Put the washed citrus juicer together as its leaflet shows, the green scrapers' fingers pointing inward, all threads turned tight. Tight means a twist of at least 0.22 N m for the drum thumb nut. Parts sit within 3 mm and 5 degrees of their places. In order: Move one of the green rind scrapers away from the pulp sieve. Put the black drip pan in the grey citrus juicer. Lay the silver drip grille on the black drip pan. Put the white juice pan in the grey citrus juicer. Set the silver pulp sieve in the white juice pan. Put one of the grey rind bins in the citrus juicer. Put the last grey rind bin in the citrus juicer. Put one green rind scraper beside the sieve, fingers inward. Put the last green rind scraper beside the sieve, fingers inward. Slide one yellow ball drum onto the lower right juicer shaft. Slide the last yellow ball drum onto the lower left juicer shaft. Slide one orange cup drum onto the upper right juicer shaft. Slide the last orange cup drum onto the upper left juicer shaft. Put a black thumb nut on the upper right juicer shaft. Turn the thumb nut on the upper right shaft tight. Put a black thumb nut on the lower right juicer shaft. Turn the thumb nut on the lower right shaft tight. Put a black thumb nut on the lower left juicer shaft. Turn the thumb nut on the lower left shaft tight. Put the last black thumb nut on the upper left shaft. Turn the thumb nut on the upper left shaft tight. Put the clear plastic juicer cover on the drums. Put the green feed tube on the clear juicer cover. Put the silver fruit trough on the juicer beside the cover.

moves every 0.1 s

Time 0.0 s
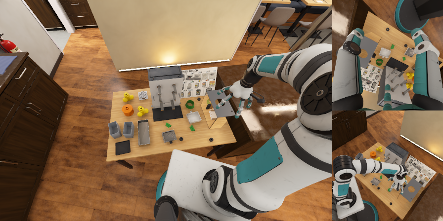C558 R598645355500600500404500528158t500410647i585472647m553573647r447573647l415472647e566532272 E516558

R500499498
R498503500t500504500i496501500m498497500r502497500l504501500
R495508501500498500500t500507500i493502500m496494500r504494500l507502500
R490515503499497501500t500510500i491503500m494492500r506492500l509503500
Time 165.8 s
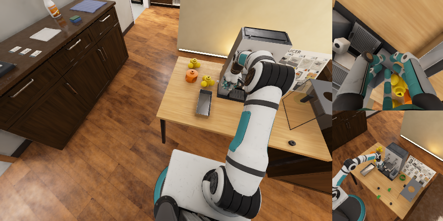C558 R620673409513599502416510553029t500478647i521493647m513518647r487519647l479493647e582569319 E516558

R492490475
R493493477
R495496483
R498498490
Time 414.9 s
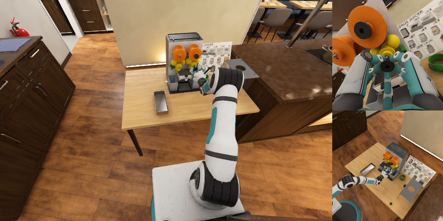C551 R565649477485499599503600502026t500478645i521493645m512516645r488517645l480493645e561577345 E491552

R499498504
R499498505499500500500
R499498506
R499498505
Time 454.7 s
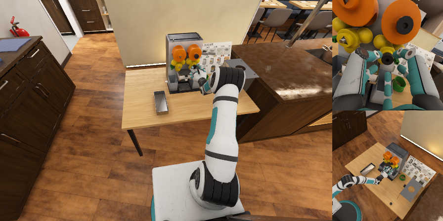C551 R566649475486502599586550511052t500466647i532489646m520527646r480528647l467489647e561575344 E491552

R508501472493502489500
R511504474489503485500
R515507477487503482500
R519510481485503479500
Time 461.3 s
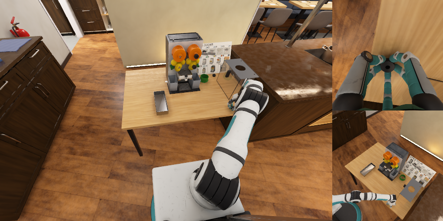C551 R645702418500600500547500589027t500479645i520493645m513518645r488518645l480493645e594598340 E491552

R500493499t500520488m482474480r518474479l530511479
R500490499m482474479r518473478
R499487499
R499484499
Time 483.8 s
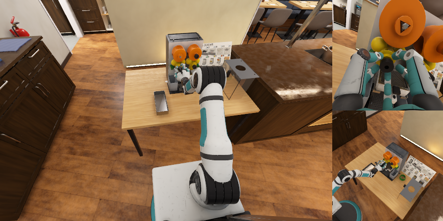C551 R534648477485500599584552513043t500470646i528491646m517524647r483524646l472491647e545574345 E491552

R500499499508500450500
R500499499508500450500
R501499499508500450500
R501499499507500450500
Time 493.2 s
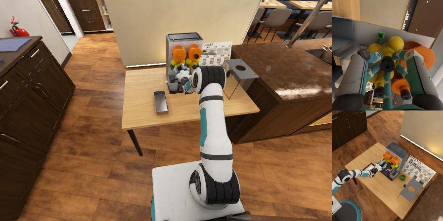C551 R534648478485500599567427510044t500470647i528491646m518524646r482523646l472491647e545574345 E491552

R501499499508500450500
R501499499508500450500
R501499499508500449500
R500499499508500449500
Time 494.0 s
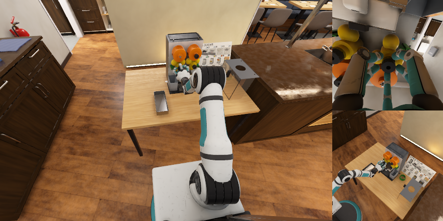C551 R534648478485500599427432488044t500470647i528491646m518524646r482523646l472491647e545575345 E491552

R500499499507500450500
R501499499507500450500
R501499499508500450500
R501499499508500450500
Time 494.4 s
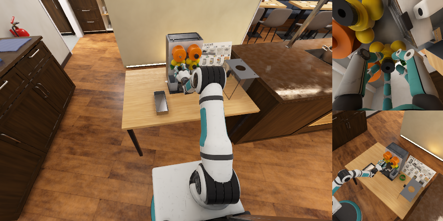C551 R534648478485500599402514485044t500470647i528491646m518524646r482523646l472491647e545574345 E491552

R500499499508500450500
R500498499508500450500
R500499499508500450500
R501499499508500450500
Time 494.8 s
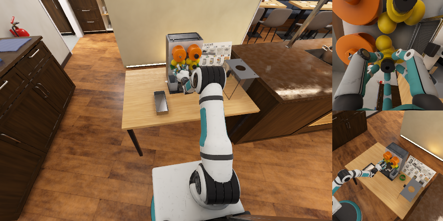C551 R534648478485500599441580491044t500470647i528491646m518524646r482523646l472491647e545574345 E491552

R501499499508500450500
R501499499508500453500
R501499499505500471500
hold
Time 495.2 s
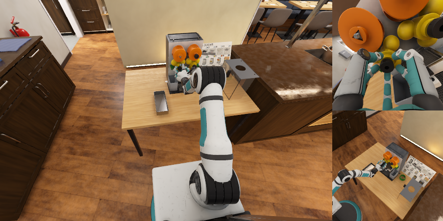C551 R534648478485500599491600499044t500470647i528491646m518524646r482523646l472491647e545575345 E491552

hold
hold
Rt500504500i498501500m498498500r502498500l503501500
Rt500505500i496501500m497496500r503497500l505502500
Rt500505500
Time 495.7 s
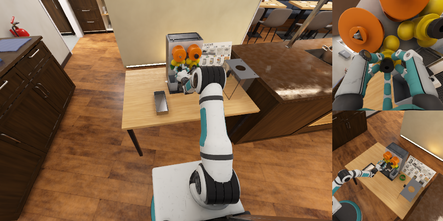C551 R534648478485500599491600499037t500474647i526492646m516522647r484522646l475492647e545575345 E491552

Rt500505500i496501500m497496500r503497500l505502500
Ri496501500m497496500r502497500
Rt500503499i497501499m498497499r502497499l505501498
Rt500507496i491503495m494492495r506491495l511504494
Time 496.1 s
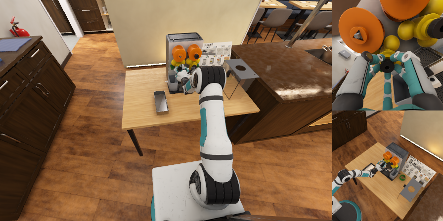C551 R534648478485500599491600499031t500477647i522493646m513519646r486520646l477493647e545575345 E491552

Rt500510494i488504493m492489492r508488492l515505491
R501499499498500511500t500509495i490503495m493491494r507489494l513504493
R501499499495500532500t500510495i489503494m493490493r508488493l515505492
R501499499493500546500t500513494i485505492m490487491r510485491l519506490
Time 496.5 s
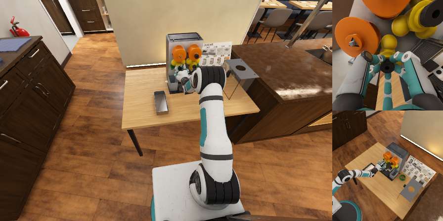C551 R534648478485500599460591494028t500478646i520493644m513517645r487519645l478493646e545575345 E491552

R501499498492500550500t500514492i483505490m488485489r511483489l521507488
R501499498492500550500r510482489
R501499499492500551500
R501498498492500551500i484505491
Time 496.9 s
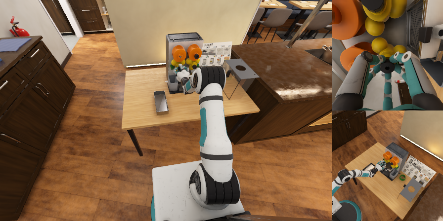C551 R533648478484500599408536486028t500479645i520494644m513517645r488519645l479493646e545575345 E491552

R502498498492500550500
R502498498492500550500t500514492i482505490r510481488
R502498498492500550500
R502498498492500550500
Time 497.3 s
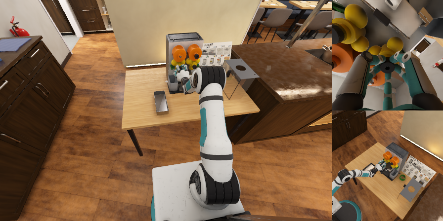C551 R533648478484500599410460486028t500479645i520494644m513517645r488519645l479493646e545575345 E491552

R502498498492501551500
R502498499492501551500
R502498499493500550500
R502498498493500550500
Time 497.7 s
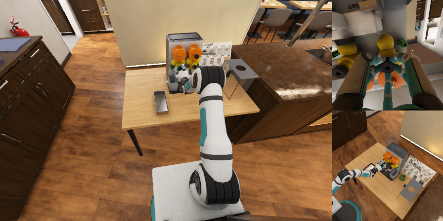C551 R533648478485500599455411493028t500479645i520494644m513517645r488519645l479493646e545575345 E491552

R503498498492500551500
R503498499492500551500m487485489r510480488l521507487
R503498499493500550500
R503499498493500550500
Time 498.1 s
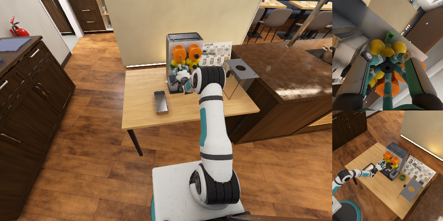C551 R533648478484500599540408506028t500478645i520494644m513517645r488519645l479493645e545575345 E491552

R503499498492500551500
R503499499492500551500
R503499499492500550500
R503499498492500550500
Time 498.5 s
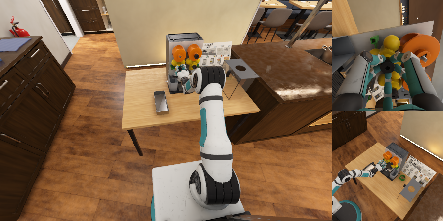C551 R533648478484500599592464515027t500478645i520493644m513517645r488518645l479493646e545575345 E491552

R502499498492500550500t500515492r509480488l521508487
R502499499492501551500i481506489
R502499498492501551500
R502500498493500550500
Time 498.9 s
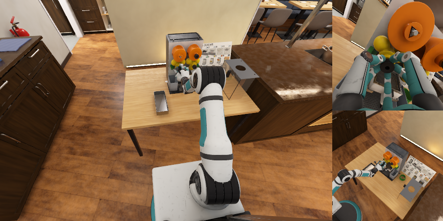C551 R533648478485500599590541514027t500478645i520494644m512517645r487518645l479493646e545574345 E491552

R502500499493500550500
R502499498492500550500
R502499498492500551500
R502499498494500539500
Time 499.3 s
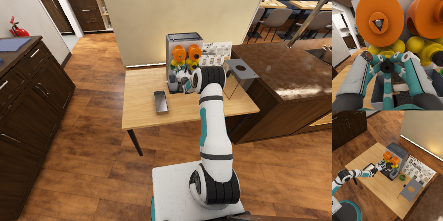C551 R533648478484500599544589507027t500478645i520494644m512517645r487518645l479493646e545575345 E491552

R502499498497500518500i482504490l521509487
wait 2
Rt500512494i486503493m491489493r507485491l516507491
Rt500504498i495501498m497496498r503495497l506502497
Rt500499500i501500500m500501500r500501500l500500501
Rl499500500
R501499499m500501500r500500499
Rt500500499i501500500m501500500l500500499
Rt500497500i503499500m502502500r498502500l498500500
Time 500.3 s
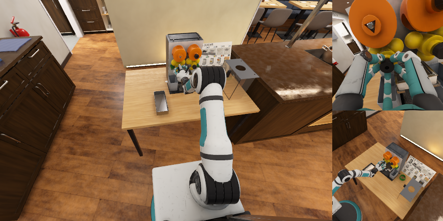C551 R534648478484500599530595505032t500476646i521493645m513519645r486520645l476492646e545575345 E491552

Rt500497500i503499500l497499499
Rt500497500r498502500
Rm501502500r499501500
R500499499501500497500i502499501m502503501r499501501l498500501
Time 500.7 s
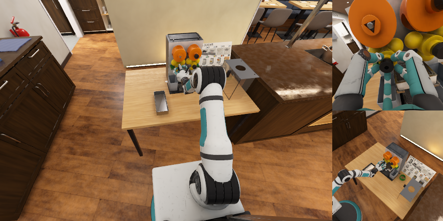C551 R534648478484500599530595505037t500472646i524492645m515521645r484522645l474491645e545575345 E491552

R500499499504500479500t500498501i503499502m502503501r499502501
R500499499506500460500
R501498499507500453500i503499501
R501498499508500452500m501501500l499500500
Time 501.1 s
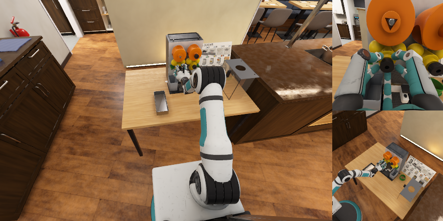C551 R534648478485500599572569511042t500471647i527491646m517523646r483524646l472491647e545575345 E491552

R501499499508500451500
R500499499508500451500
R500499499508500451500
R501499499507500451500
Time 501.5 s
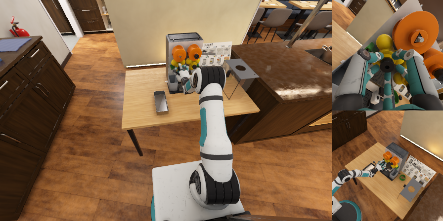C551 R533648478485500599599499515043t500471647i528491647m517524646r483524646l471491647e545575345 E491552

R501499499507500452500
R501498499508500452500
R501499499508500451500
R501499499508500451500
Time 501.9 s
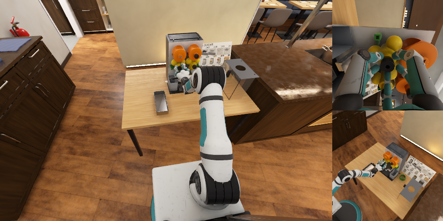C551 R534648478485500599577437512043t500471647i529491647m517524646r483524646l471491647e545575345 E491552

R500499499508500451500
R500499499507500451500
R500499499507501452500
R501498499508500452500
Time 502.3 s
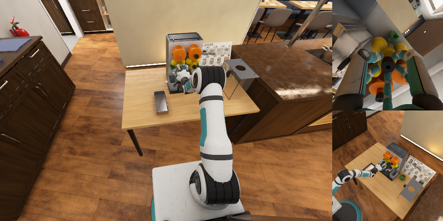C551 R534648478485500599503400501043t500471647i529491647m517524646r483524646l471491647e545575345 E491552

R501499499508500451500
R501499499507500454500
R500499499504500472500
hold
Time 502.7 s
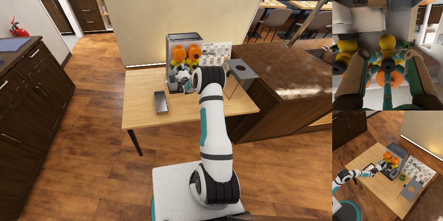C551 R534648478485500599445417491043t500471647i529491647m517524646r483524646l471491647e545575345 E491552

hold
hold
Rt500503500i497501500m499498500r501498500l503501500
Rt500507500i493502500m496495500r504495500l507502500
Rt500510500i490503500m495493500r505492500l509503500
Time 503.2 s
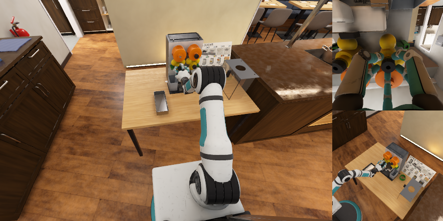C551 R534648478485500599444417491039t500473647i526491647m516522646r484522646l474492647e545575345 E491552

Rt500506500m495493500r505493500l508502500
Rt500505497i492503496m495493496r505493496l508503496
Rt500513491i481506487m488483488r511485488l518506488
R501499500t500518489i475508483m485479483r515480484l523508484
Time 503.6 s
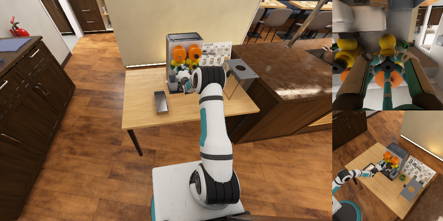C551 R534648478485500599444417491030t500478647i522493647m514519647r487518646l479493646e545575345 E491552

Ri476508485m486480485r514482486l521507486
R501499498499500511500t500519489i475509483m485478483r516480484l524507484
R501499498495500531500t500521487i472510480m483475480r517477481l527508481
R501499498493500545500t500522487i471511479m482474479r517476480l528507480
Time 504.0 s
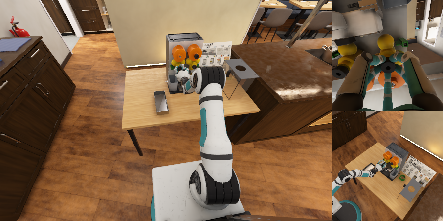C551 R533648478485500599464407494027t500479645i521492645m513518645r488517645l480495645e545575345 E491552

R501499498493500550500
R501499498492500551500i471512479
R502498498492500550500
R502498498492500550500
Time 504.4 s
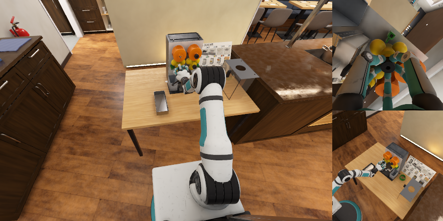C551 R533648478485500599538408506027t500479645i521492645m513518645r488517645l480495645e545575345 E491552

R502498498493500551500
R502498498493501551500
R502498498492500550500l528506481
R502498498492500550500
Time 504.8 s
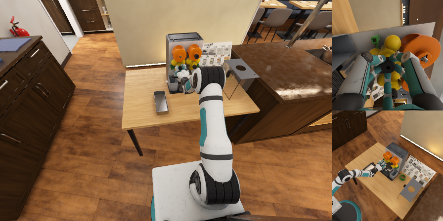C551 R533648478484500599591461514027t500479645i520492645m513518645r488517645l480495645e545575345 E491552

R502498498493501551500
R502498498493501549500
R502498498495500531500i471514479l528505481
R503498498498500512500
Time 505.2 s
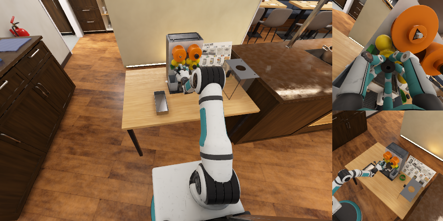C551 R533649478485500599596524515027t500479645i520491645m515517645r490518645l480496645e545575345 E491552

Rm480476479r514475481l529502482
Ri472516478
R503498498500500502500
R503498498498500513500i472517478m479476479r513475481l529501481
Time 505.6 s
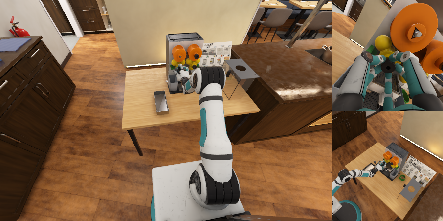C551 R533649478484500599595526515027t500479645i520491645m515517645r489518645l480495645e545575345 E491552

R503497498497501524500
R503498498497501519500
hold
R503498498500500503500i473519478m478477478r512474481l529499481
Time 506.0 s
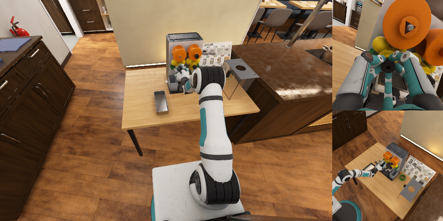C551 R533648478484500599587547514027t500479645i520490645m515517645r490518645l480495645e545575345 E491552

hold
hold
R503497498498501515500i473520477r511473481
R503497498496501526500
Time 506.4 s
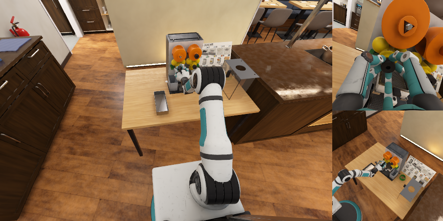C551 R533648478484500599583554513027t500479645i520490645m515517645r490518645l480494645e545575345 E491552

R503498498497500520500
Ri474522478m476478479r510472481l529498482
hold
Rt501521487i474523478m475479479r508470481
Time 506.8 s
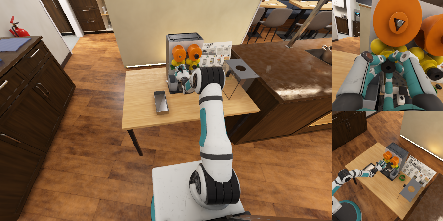C551 R533648478484500599574566512027t500479645i520490645m516516645r491519645l481494645e545575345 E491552

Rt501516491i477517483m483482485r510478486l521502488
Rt500506497i492506496m493494496r502492496l508500496
Rt500499500i500500501m500500501r500501500l500501500
Ri501500500m500501500r499500500l499500500
Rr499500500l500499500
Rt500500499i501501499m500501499l501499499
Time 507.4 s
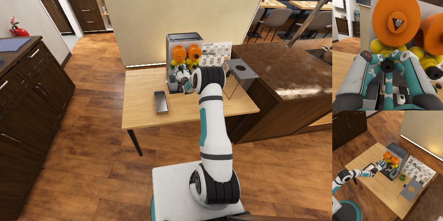C551 R533648478484500599573567512031t500476646i521488646m518517646r490521645l478494646e545575345 E491552

Rt500498499i503501499m501503499r498502499l499498499
Rt500493500i508501500m503507500r494505500l494497500
R502498499t500489500i512501500m503509501r492507501l490495500
Rt500491501i509501501r493505502l490496501
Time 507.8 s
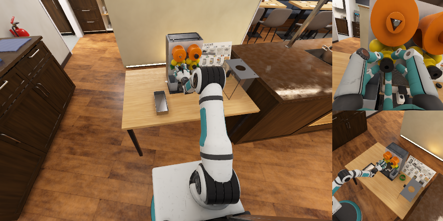C551 R534648478485500599573568512043t500470646i528489646m519522645r485525645l473492645e545575345 E491552

Rt500496501i505500501m501505501r495503501l495498501
Ri501500501
hold
hold
R501499495
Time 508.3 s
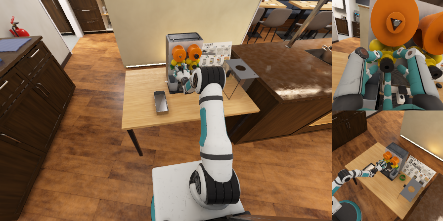C551 R534648478485500599573568512052t500466647i532489647m520527646r481527646l468489646e545575345 E491552

R501499490500500499500
R502499483499500497500
R503498477499500496500
R505496472497500493500
